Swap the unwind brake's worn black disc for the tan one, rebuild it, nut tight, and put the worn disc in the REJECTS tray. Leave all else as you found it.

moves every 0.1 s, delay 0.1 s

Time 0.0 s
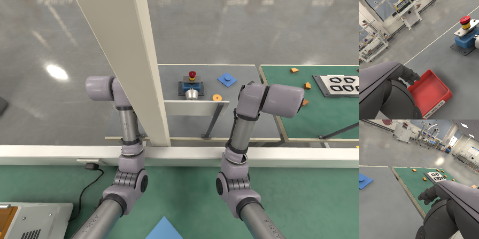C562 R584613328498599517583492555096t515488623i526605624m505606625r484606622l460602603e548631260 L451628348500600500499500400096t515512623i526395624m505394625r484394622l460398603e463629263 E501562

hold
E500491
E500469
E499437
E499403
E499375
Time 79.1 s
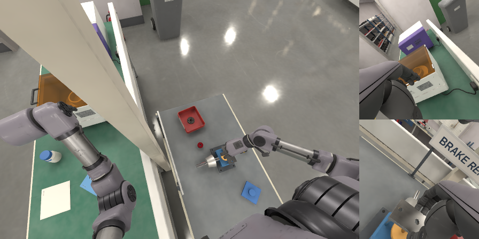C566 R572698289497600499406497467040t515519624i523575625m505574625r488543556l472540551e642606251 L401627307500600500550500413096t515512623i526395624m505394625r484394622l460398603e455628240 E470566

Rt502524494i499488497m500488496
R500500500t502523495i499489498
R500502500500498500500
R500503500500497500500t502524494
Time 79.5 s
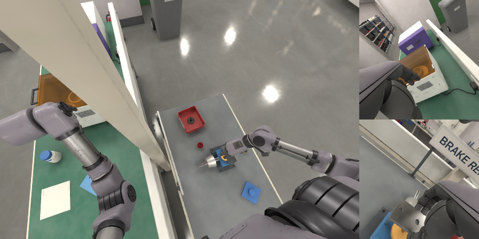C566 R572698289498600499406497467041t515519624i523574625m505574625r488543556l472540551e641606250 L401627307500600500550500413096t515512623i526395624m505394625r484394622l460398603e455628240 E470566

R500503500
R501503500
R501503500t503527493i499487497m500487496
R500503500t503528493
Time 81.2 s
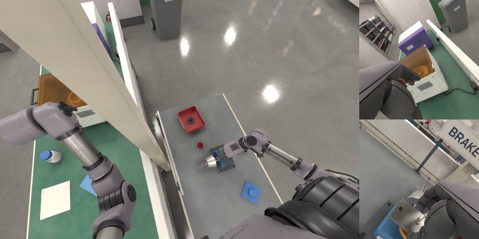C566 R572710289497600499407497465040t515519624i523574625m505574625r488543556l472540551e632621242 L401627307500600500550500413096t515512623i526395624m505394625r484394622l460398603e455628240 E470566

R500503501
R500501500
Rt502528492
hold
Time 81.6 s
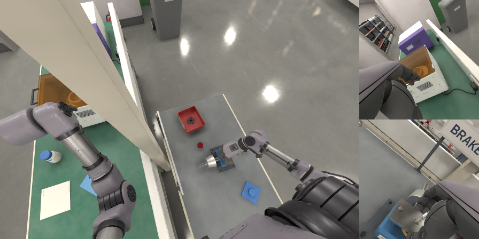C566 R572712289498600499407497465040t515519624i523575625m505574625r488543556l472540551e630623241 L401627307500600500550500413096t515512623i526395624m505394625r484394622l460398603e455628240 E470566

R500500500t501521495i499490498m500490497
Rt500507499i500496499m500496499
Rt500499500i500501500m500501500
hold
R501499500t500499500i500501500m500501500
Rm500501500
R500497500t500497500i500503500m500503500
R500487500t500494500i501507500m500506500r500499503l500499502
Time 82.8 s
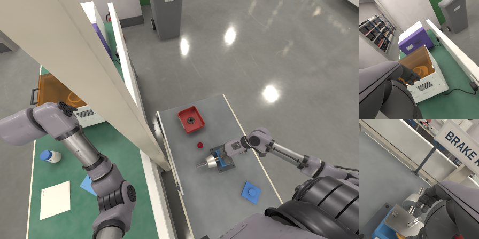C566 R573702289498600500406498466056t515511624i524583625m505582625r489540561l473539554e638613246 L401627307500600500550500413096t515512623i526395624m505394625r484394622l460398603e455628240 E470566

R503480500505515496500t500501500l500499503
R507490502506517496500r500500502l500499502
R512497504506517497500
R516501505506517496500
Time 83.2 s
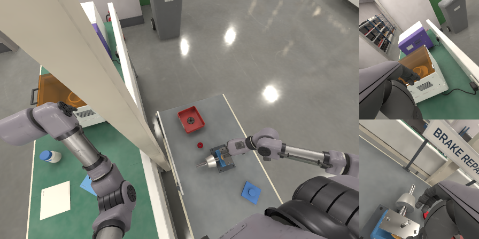C566 R574694289505600506401506484055t515512624i524582625m505582625r489540566l473538559e646595253 L401627307500600500550500413096t515512623i526395624m505394625r484394622l460398603e455628240 E470566

R519503505506517496500
R520504506507517496500
R521505506508517495500
R521505506508517495500
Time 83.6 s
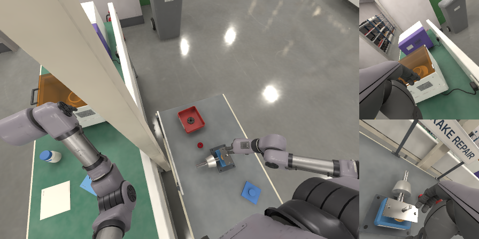C566 R582694292512598512401511509055t515512624i524582625m505582625r489540566l473537559e649591249 L401627307500600500550500413096t515512623i526395624m505394625r484394622l460398603e455628240 E470566

R520505506508517495500
R521505507509516494500
R521505507510516494500
R521505507511515494500
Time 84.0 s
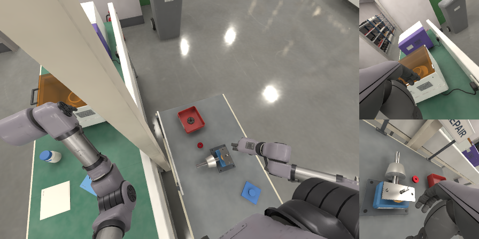C566 R591696295523595519408516535055t515512624i524582625m505582625r489540566l473537559e648594236 L401627307500600500550500413096t515512623i526395624m505394625r484394622l460398603e455628240 E470566

R521505507511514494500
R520506507512514494500
R519507506512513494500
R515510505512512494500
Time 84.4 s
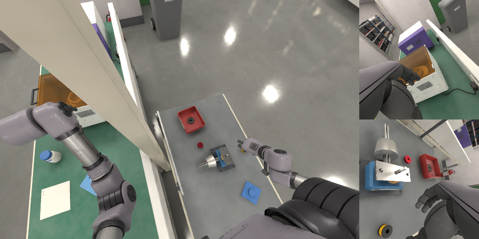C566 R600698298536589527419516556055t515512624i524582625m505582625r489540566l473537559e645600226 L401627307500600500550500413096t515512623i526395624m505394625r484394622l460398603e455628240 E470566

R512513505512512493500
R508516503513511492500
R506518502513511492500
R503521500513510492500
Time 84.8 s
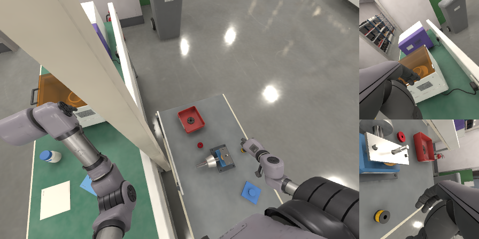C566 R607703300550579534431512572055t515512624i524582625m505582625r489540566l473537559e636611216 L401627307500600500550500413096t515512623i526395624m505394625r484394622l460398603e455628240 E470566

R500523500513510492500
R498525500513509492500
R498525500512509493500
R498524500508506495500
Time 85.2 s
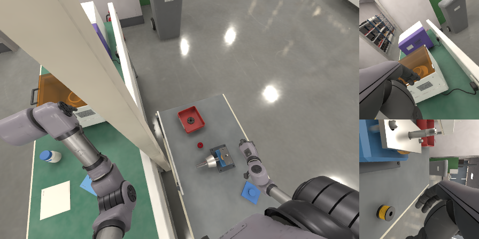C566 R608712301564566540444504583055t515512624i524582625m505582625r489540566l473537559e621625210 L401627307500600500550500413096t515512623i526395624m505394625r484394622l460398603e455628240 E470566

R499521500504503497500
R500513500
hold
hold
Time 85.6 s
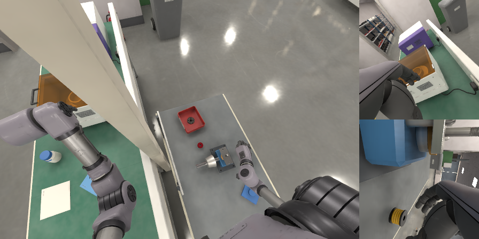C566 R607720301570559541450500586055t515512624i524582625m505582625r489540566l473537559e613632212 L401627307500600500550500413096t515512623i526395624m505394625r484394622l460398603e455628240 E470566

hold
R500509500t500503500i500496500m500496500
R501519499t500505500i500495500m500495500
R500522500i500495500m500495500
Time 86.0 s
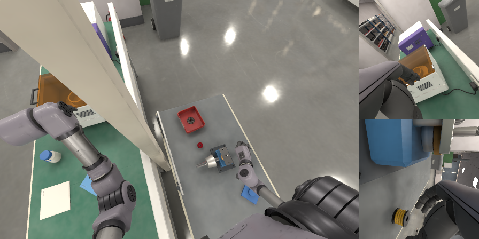C566 R607723300570559541449500586052t515513624i523580625m505580626r489540566l473537559e612633212 L401627307500600500550500413096t515512623i526395624m505394625r484394622l460398603e455628240 E470566

R500519500t500504500i500495500m500495500
R500512500t500504500m500496500
Rt500509499i500496500m500495499r500500499
Rt499500500i500499500m500499500r500500501
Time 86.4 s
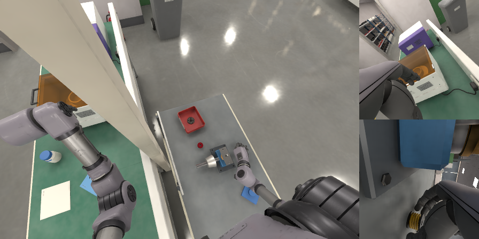C566 R607729300570559541449500586041t515519624i523574625m505574625r489540566l473537559e609637216 L401627307500600500550500413096t515512623i526395624m505394625r484394622l460398603e455628240 E470566

Rt500503500i500498500m500498500r500500501
Rt500499500r500500501
Rt500504500i500495500m500495500
Rt500504500m500495500
Rt500504500i500495500m500495500
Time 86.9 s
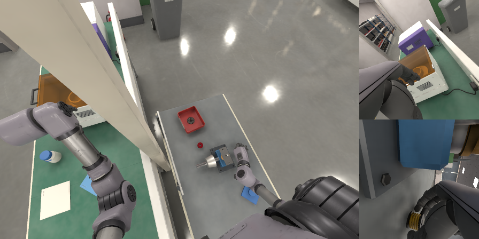C566 R607729300570559541449500586035t515522624i523572625m505571625r489540567l473537559e609636216 L401627307500600500550500413096t515512623i526395624m505394625r484394622l460398603e455628240 E470566

Rt500504500i500495500m500496500
Rt500504500
Rt500506499i500497499m500497499r500500499
Rt502520494i499491497m500491496r500500497l500501498
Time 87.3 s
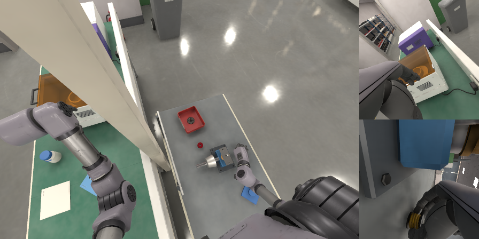C566 R607729300570559541449500586026t515525625i522567626m505566626r489540567l473537559e609636216 L401627307500600500550500413096t515512623i526395624m505394625r484394622l460398603e455628240 E470566

R500498500t503525491i499489496m500489495l500500497
R500488500t502522493i499490497m500490496r500500497
R500476500501499500500t502522493i499488497m500489496r500500497l500500498
R501463500500496500500t502521493r500500497l500500498
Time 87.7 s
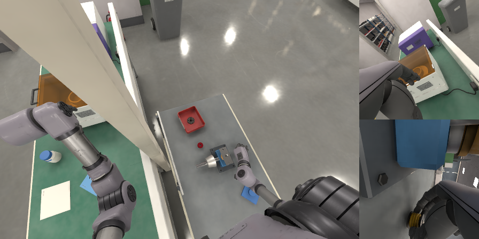C566 R607728300570559541449500586023t515528624i522567625m505565625r489540564l473538557e610636215 L401627307500600500550500413096t515512623i526395624m505394625r484394622l460398603e455628240 E470566

R501453500500494501500r500500497l500500498
R499449498500492501500t503523493m500488496r500500497l500500498
R494450496500491500500
R482458493500490500500r500501497l500501498
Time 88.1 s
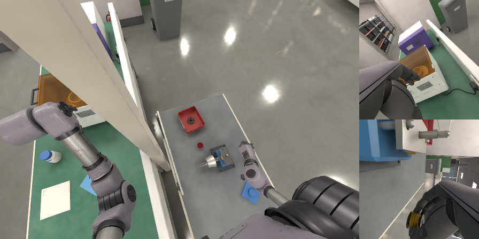C566 R607709300565560546443500582023t515528624i522566625m505565625r489540560l473538554e621624209 L401627307500600500550500413096t515512623i526395624m505394625r484394622l460398603e455628240 E470566

R470466489500490500500t502520493i499490497m500490496l500501498
R460478485500491500500t502517495i499491498m500492497
R455488484499492501500t501515496i499492498m500493497r500501499l500501499
R453493484499492501500l500501499
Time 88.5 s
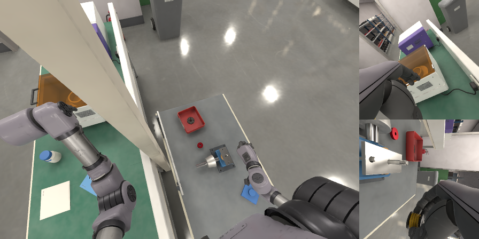C566 R596695296558561554432501573023t515527624i522566625m505565625r488541557l473539552e624617201 L401627307500600500550500413096t515512623i526395624m505394625r484394622l460398603e455628240 E470566

R454496484500492501500t501514496i499493498r500501499
R460500486500492501500r500501499l500501499
R468505489500493501500m500494498
R482510494499495501500
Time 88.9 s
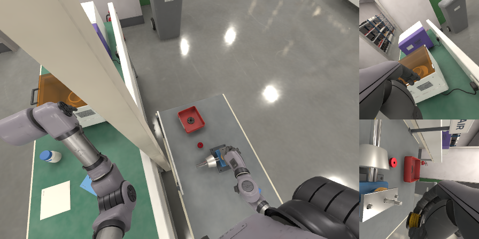C566 R576693289551562560424500565023t515527624i522566625m505565625r488542556l472540551e610621190 L401627307500600500550500413096t515512623i526395624m505394625r484394622l460398603e455628240 E470566

R494514497499497501500t502517495i499492498m500492497
R500510500t502518495i499491498
R501504500500499500500t501515496i499492498m500493497
Rt501512497i500494498m500494498
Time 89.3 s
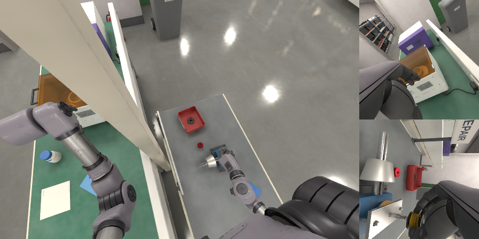C566 R572697288548562562421500561023t515527624i522566625m505565625r488543556l472540551e608622190 L401627307500600500550500413096t515512623i526395624m505394625r484394622l460398603e455628240 E470566

R500500500
hold
Rt501514497
R500501501t501515496i499493498m500493497
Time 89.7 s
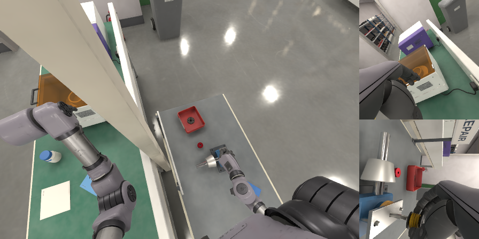C566 R572697288548562562421500561024t515527624i522567625m505565625r488543556l472540551e608622190 L401627307500600500550500413096t515512623i526395624m505394625r484394622l460398603e455628240 E470566

R500502501
R500503501
R500503500
R500504500
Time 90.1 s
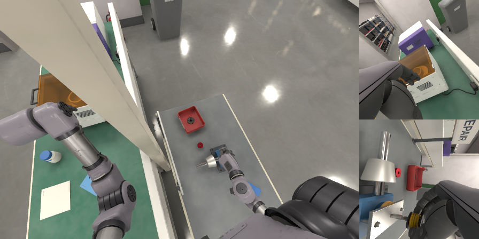C566 R572698288548562562421500561024t515527624i522566625m505565625r488543556l472540551e608623190 L401627307500600500550500413096t515512623i526395624m505394625r484394622l460398603e455628240 E470566

R500504500
hold
hold
hold
R500507500
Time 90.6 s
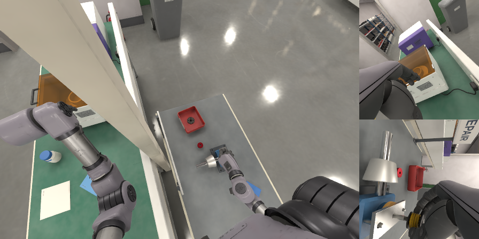C566 R572699288548562562421500561024t515527624i522566625m505565625r488543556l472540551e608623191 L401627307500600500550500413096t515512623i526395624m505394625r484394622l460398603e455628240 E470566

R500515500
R500518500
R500518500t502516495i499492498
R500514500t502519494i499491498m500492497
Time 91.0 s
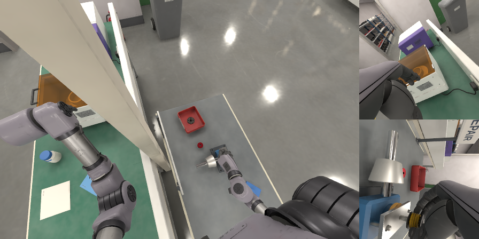C566 R571704288548562562421500561024t515527624i522566625m505565625r488543556l472540551e607625193 L401627307500600500550500413096t515512623i526395624m505394625r484394622l460398603e455628240 E470566

R500509500t502521494i499490498m500491497
R500504500t502523493i499489497m500489496
Rt502522493
Rt502521493i499490497m500490496
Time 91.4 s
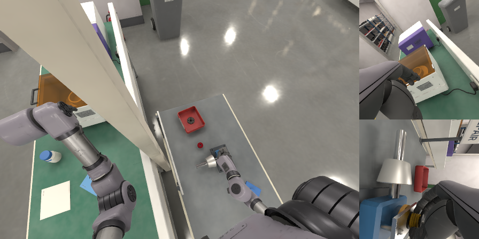C566 R571708288548562562421500561023t515528624i522566625m505565625r488543556l472540551e607627195 L401627307500600500550500413096t515512623i526395624m505394625r484394622l460398603e455628240 E470566

Rt502519494m500491496
Rt502514496i500493498m500493497
Rt501505499i500498499m500498499
Rt501500500i500501500m500500501
R500499500t500499500m500501500
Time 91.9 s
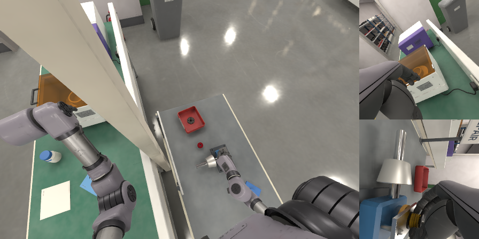C566 R571708288548562562421500561024t515527624i522566625m505565625r488543556l472540551e607627195 L401627307500600500550500413096t515512623i526395624m505394625r484394622l460398603e455628240 E470566

Ri500501500m500501500
Ri500501500
Rt500498500i500503500m500503500
R500498500t500493500i501506500m500507500r500499503l500499502
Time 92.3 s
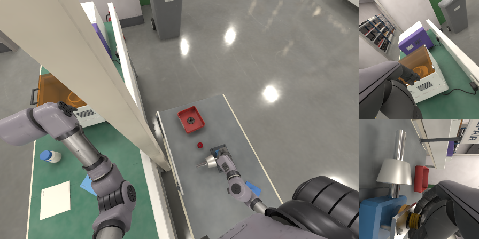C566 R571708288548562562421500561027t515525624i522568625m505567625r488543556l472540551e607627195 L401627307500600500550500413096t515512623i526395624m505394625r484394622l460398603e455628240 E470566

R500495500t500490500i501509500m500510500r500498506l500499504
R500486500t500491500i501508500m500509500r500498508l500499504
R500476500t500495500m500506500l500499505
R500469500497501502500r500499504l500499504
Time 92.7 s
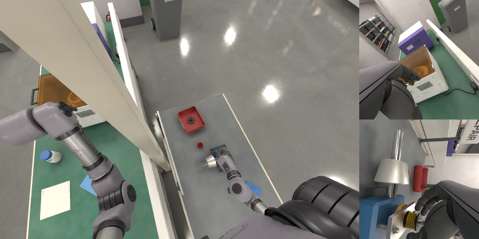C566 R571706288548562562421500561045t515517624i523577625m505576625r489541561l473539554e607626194 L401627307500600500550500413096t515512623i526395624m505394625r484394622l460398603e455628240 E470566

R500468501494502503500r500500503l500499504
R498475503492503504500r500500502
R495485505492503504500
R491493507492503504500
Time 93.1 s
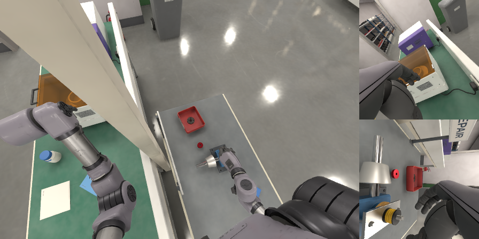C566 R571694289546569556422502563049t515515624i523579625m505579625r489540566l473538559e604622187 L401627307500600500550500413096t515512623i526395624m505394625r484394622l460398603e455628240 E470566

R487498510492503505500
R480502514489503507500
R474504517486503509500
R468505520485501510500
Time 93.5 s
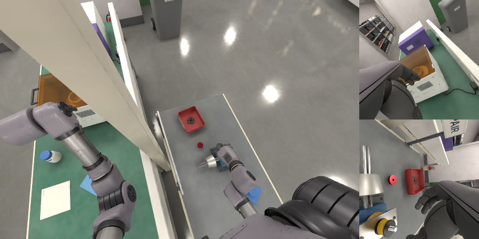C566 R566693292542579544425504566049t515515624i523579625m505579625r489540566l473538559e589628185 L401627307500600500550500413096t515512623i526395624m505394625r484394622l460398603e455628240 E470566

R467505521485498511500
R468505522485496511500
R469506521486493510500
R470508520487490510500
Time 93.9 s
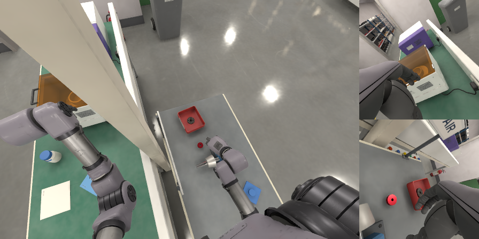C566 R552695300528592526423506563049t515515624i523579625m505579625r489540566l473538559e583639199 L401627307500600500550500413096t515512623i526395624m505394625r484394622l460398603e455628240 E470566

R473510518488488509500
R481515514490486508500
R486521510491484507500
R493526506492483506500
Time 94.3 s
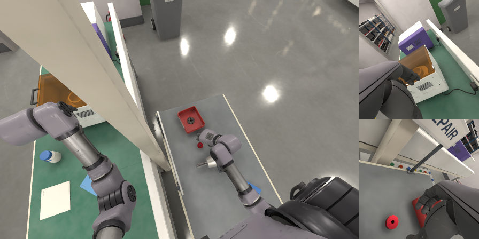C566 R540700307513598513412506548049t515515624i523579625m505579625r489540566l473538559e585646217 L401627307500600500550500413096t515512623i526395624m505394625r484394622l460398603e455628240 E470566

R497529504493482506500
R501530502493482505500
R502530501494483504500
R501527501496488503500
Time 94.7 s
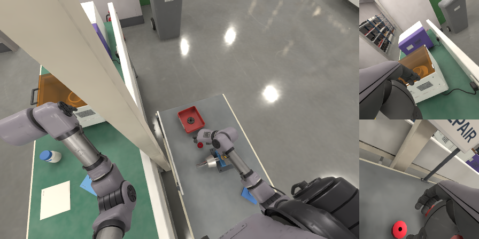C566 R537712309504600504403502523049t515515624i523579625m505579625r489540566l473538559e591647232 L401627307500600500550500413096t515512623i526395624m505394625r484394622l460398603e455628240 E470566

R500523500498494502500
R500514500499498501500
hold
hold
